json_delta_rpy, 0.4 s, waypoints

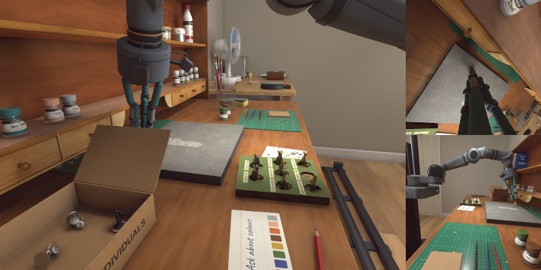R 787 -10 84, 27 -24 -93, 95 -11 30, 18. Base. Camera 489 464 245, 28 -90 -32, -96 -29 -2

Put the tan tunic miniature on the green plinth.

{"arm": {"position": {"x": 11.0, "y": -10.0, "z": -35.2}, "rotation": {"roll": 0.0, "pitch": 0.1, "yaw": 0.0}}, "base": {"forward": 0.0, "left": -0.2, "turn_left": 0.0}}
